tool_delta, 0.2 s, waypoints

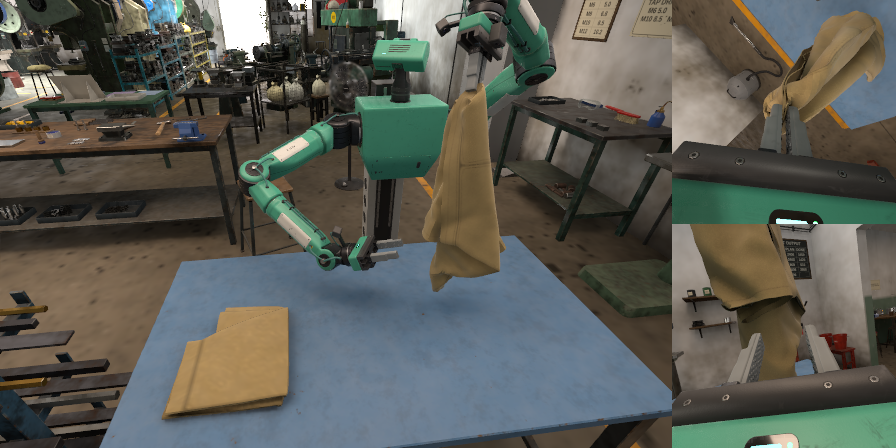R 155 540 720, 86 -38 -34, -37 0 -93, 47. L 283 132 732, -17 85 -50, 73 45 51, 6. Base. Camera 1564, -1 54 84, 100 1 0

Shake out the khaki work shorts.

R496500517497511498501 L496495490500500500499 B500500500
